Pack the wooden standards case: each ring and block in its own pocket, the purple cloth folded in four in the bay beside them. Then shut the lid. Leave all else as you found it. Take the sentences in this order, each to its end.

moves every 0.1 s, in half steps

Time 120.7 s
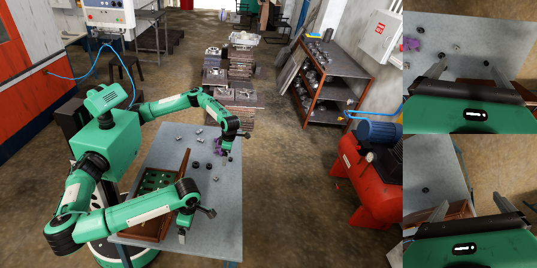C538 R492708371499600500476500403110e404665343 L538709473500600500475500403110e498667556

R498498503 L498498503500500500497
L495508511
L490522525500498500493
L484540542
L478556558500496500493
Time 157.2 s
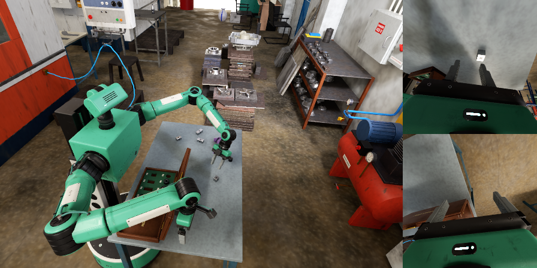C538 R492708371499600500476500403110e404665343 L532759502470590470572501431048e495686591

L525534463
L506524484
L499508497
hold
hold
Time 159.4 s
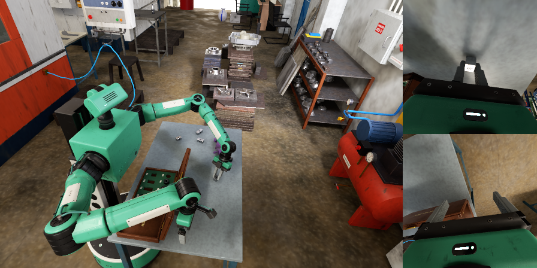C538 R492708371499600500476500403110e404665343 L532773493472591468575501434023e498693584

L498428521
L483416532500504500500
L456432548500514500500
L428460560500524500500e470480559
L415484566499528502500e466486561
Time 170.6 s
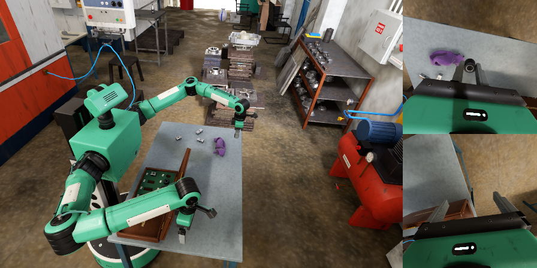C538 R492708372499600500476500403110e404665343 L562720537500600500486500401027e489669594

L482390491e491456482
L453410480e484464499
L424434470e476468515
L401462468e472476527
L394484465e476486529
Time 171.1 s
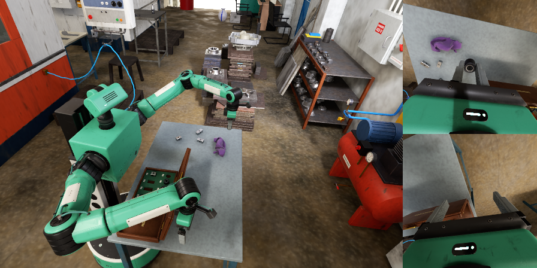C538 R492708371499600500476500403110e404665343 L545702530500600500486500401027e483659597

L389496464e476488529
L390500463e479490524
L390500463e481488518
L389500461e484488513
L388498463e486486507
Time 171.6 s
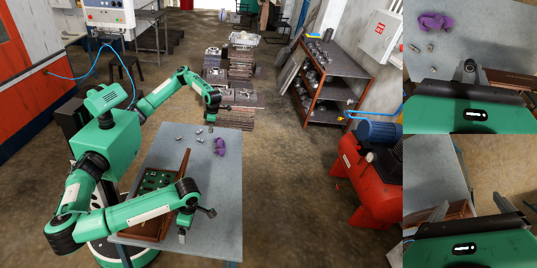C538 R492708372499600500476500403110e405665343 L517702520500600500486500401027e476655603

L389500461e488482499
L389498461
L389498461
L390500463
L389500461e492470480
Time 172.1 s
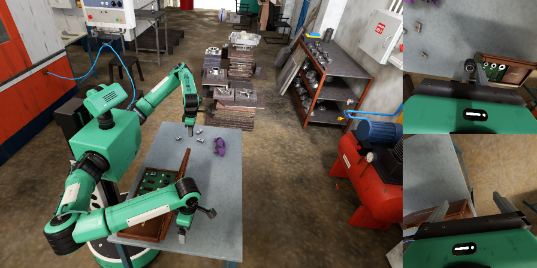C538 R492708372499600500476500403110e405665343 L488703510500600501486501401027e473650602

L389498461e489462473
L388498463e491462467
L388502463e494462462
L390508463497500501500e494460455
L401530465
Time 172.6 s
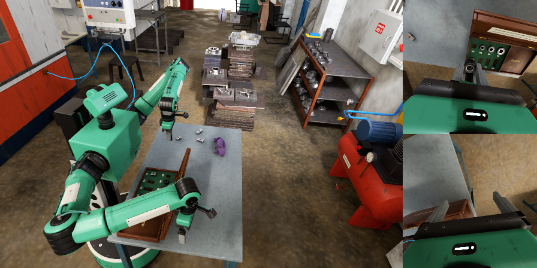C538 R492708371499600500476500403110e405665343 L459704501501600500486500401027e470639593

L416556468
L445584478
L475604488e533510447
L495614497
L504614501
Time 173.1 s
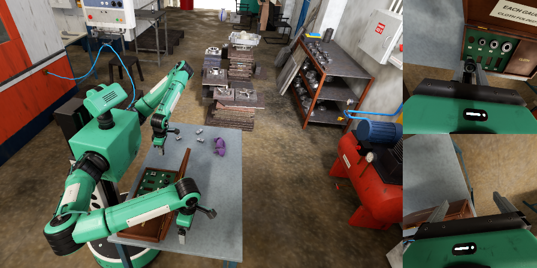C538 R492708371499600500476500403110e405665343 L451729496500600500487500401027e476638579

L507612500
L507612500e545538444
L507612500e543540440
L504606501
L502588501
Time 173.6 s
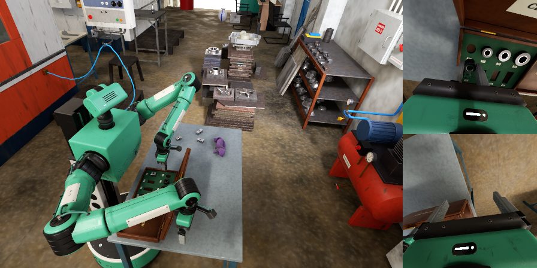C538 R492708371499600500476500403110e405665343 L453759496500600500487500401027e488649564

L501566503
L498534503
hold
hold
hold
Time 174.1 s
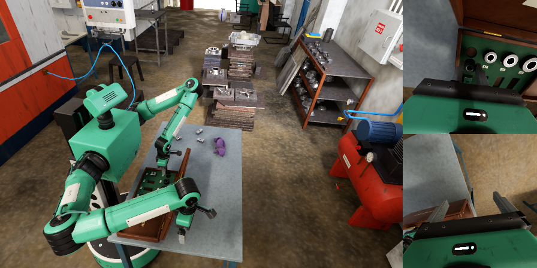C538 R492708371499600500476500403110e405665343 L453765496500600500487500401027e492654559

hold
hold
L501498503
hold
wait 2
L510510499
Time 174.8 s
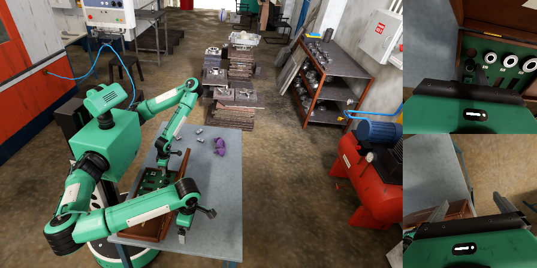C538 R492708371499600500476500403110e405665343 L453765496500600500487500401027e492654559

L519522496
L518524498
L513520502
L506516502e503508495
L504512501
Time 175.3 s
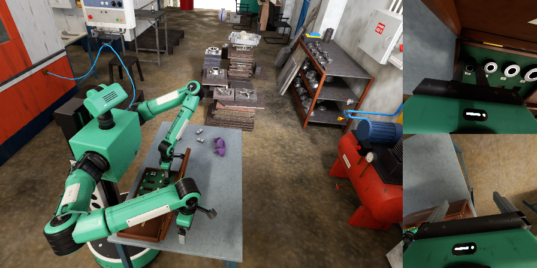C538 R492708371499600500476500403110e405665343 L457771495500600500487500401027e494659558

L502512501
L501514503
L498512503
L499506502500500500510
L499502502500500500506
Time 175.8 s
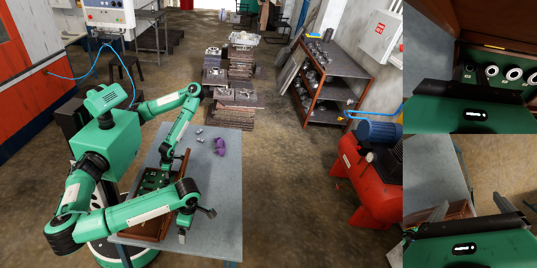C538 R492708371499600500476500403110e405665343 L458773495500600500487500401036e495660557

hold
hold
L498498503
L498478503
L499452504
L508430524500496500500
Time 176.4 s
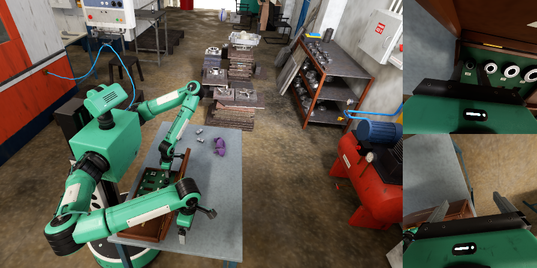C538 R492708371499600500476500403110e405665343 L458769495500600500487500401033e493657560

L517424550501488503503
L528448577499482504500
L536480597500478507500e469540657
L540498606500474507500e467592675
L543502608501474506500e452616680
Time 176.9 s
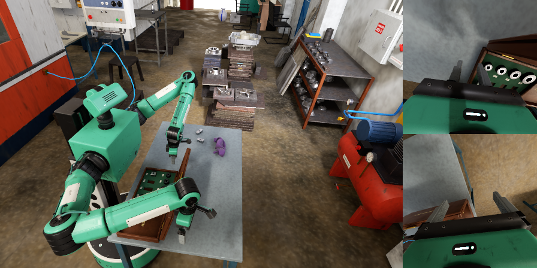C538 R492708371499600500476500403110e405665343 L466758515495600499503499400036e484661597

L543502608501474506500e430616662
L541500607501474506503e412594638
L541500607501474506500e403584616
L541500607501474506503e400574595
L544500607501474506500e403558577
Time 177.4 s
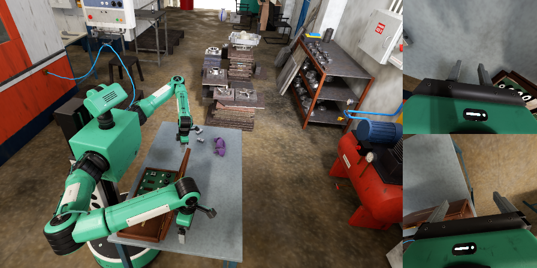C538 R492708372499600500476500403110e405665343 L477758543490599496526499404040e460687633

L544500607501474506500
L542500606499474504500
L542500606498474506503
L544498607498474506500
L544498607499474504500
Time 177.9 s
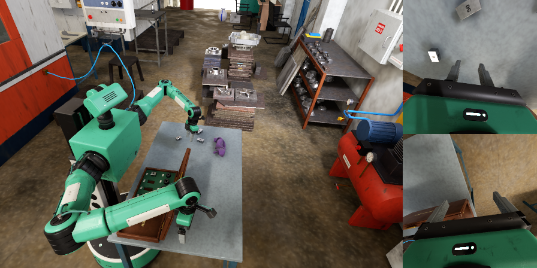C538 R492708372499600500476500403110e405665343 L488759571485598491548499412043e436700647

L544500607499474504500
L544500604499474504503
L545498605499474504500
L545498605498474503500
L545500602498474503500
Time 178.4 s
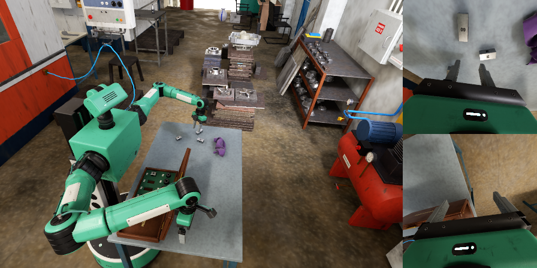C538 R492708372499600500476500403110e405665343 L500759598483597484567499426046e426706649

L541502597498476503500
L531516572499482502500
L517530540500490500500
L506524516502496501500
hold
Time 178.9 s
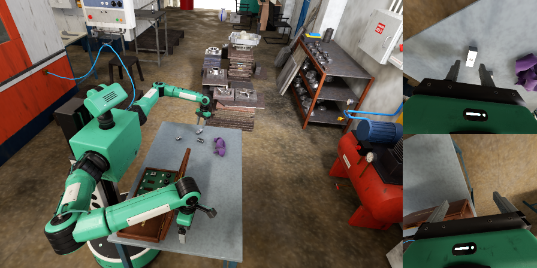C538 R492708372499600500476500403110e405665343 L507764614483596479577500436046e426706649

L500498500
hold
L498502499
L494518494500502500500
L491538489500504500494
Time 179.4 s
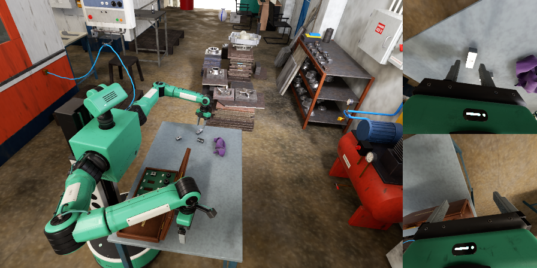C538 R492708372499600500476500403110e405665343 L507766614483596480576500436046e426705649

L490546486501504498500
L491542489501502498497
L493528493
L493514496
hold
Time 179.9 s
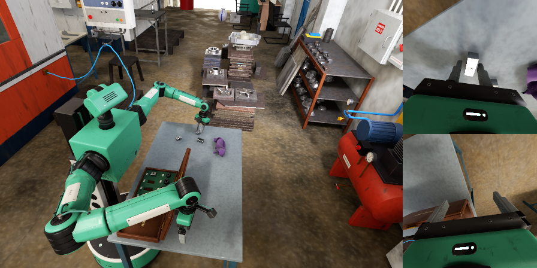C538 R492708372499600500476500403110e405665343 L505775612483597481575500434038e427705649

L498498499
L500498500500500500479
hold
hold
hold
L498494499500500500492
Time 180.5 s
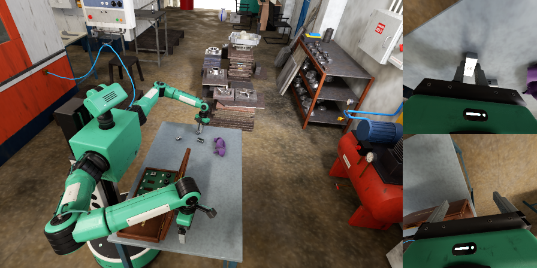C538 R492708372499600500476500403110e405665343 L505775612483597481575500434023e427705649

L499474502
L500448500
L496420485498504499500
L486410467500508500500
L470434437500512500500
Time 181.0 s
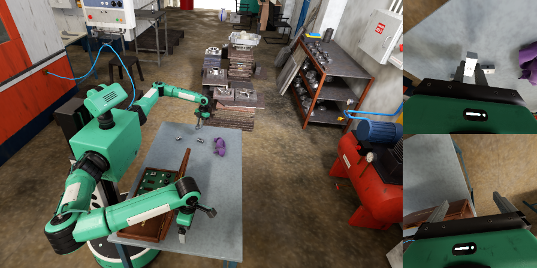C538 R492708372499600500476500403110e405665343 L503759608483597481573500431023e425705650

L456468411500516500500
L448490398500518500500
L447496397499518502500
L445498396499518502500
L447496397497518501500
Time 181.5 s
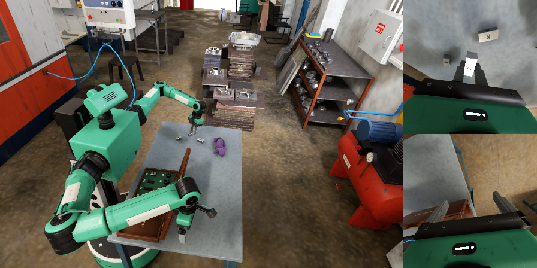C538 R492708372499600500476500403110e405665343 L490757581480597485561500420023e429704649

L447496397497520501500
L447496397500520500500
Re503498502 L447498397500518500500e567470475
L448498395497518501500
L448496398497518501500
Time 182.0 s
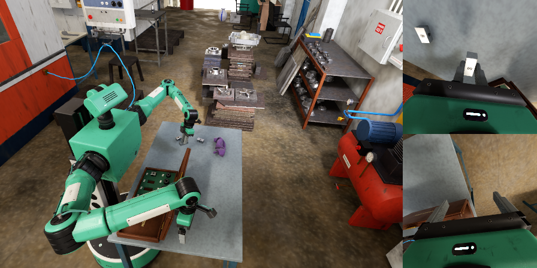C538 R492708372499600500476500403110e405665343 L476757554477597488546500411023e444698644

L445498396499518502500
L448496395500518500500e606456436
L448496395497518501500e607454420
L447498397497518501500e607458405
L445498396499518502500e608460392
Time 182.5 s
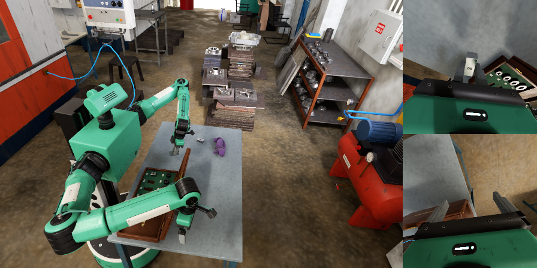C538 R492708372499600500476500403110e405665343 L463757527476597493530500405023e470687625

L448496395497518501500
L447496397497518501500
L445498396499518502500
L445498396499518502500e573480344
L447498397497518501500e556482348
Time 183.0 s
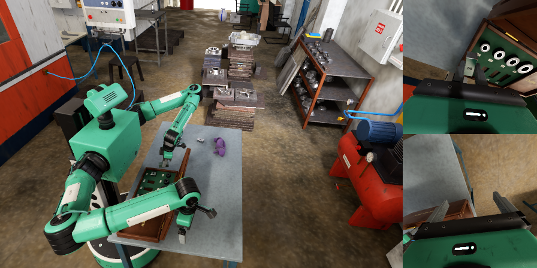C538 R492708371499600500476500403110e405665343 L449757501474597497514501401023e494679589

L447496397497518501500e542486345
L445498396497520501500
L448498395498518499500
L448498395499518502500
L447498397499518502500
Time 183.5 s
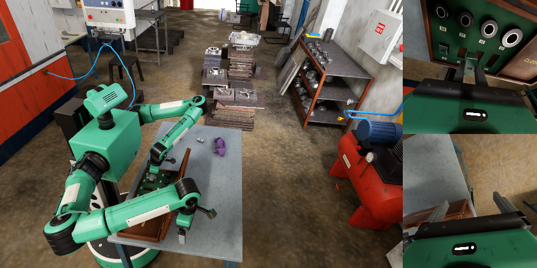C538 R492708371499600500476500403110e404665343 L436757473474597502497501400023e501677549

L449504401497518501500
L451514407497518501500e482516380
L467532434497512501500
L485544468
L497530491
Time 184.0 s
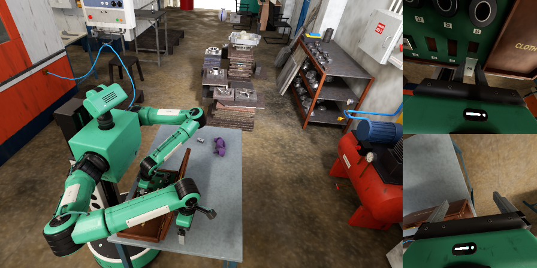C538 R492708371499600500476500403110e405665343 L427764457474597503487500401023e498682523

L498510499500500500500
hold
hold
L506510499
L513520499
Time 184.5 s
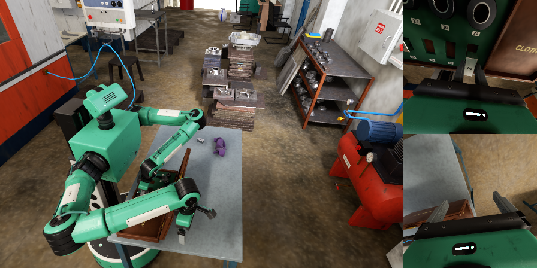C538 R492708371499600500476500403110e404665343 L428766456474597504487500401023e498684522

L512522501
L507518500
L503514502
L501512503
L501512503
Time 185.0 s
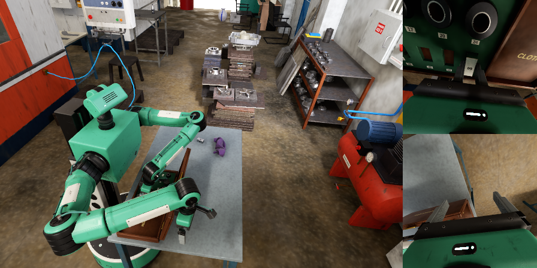C538 R492708371499600500476500403110e405665343 L430771456474597504487500401023e498687522

L499512502
L499510502
L499506502500502500510
L499504502500502500505
L499504502
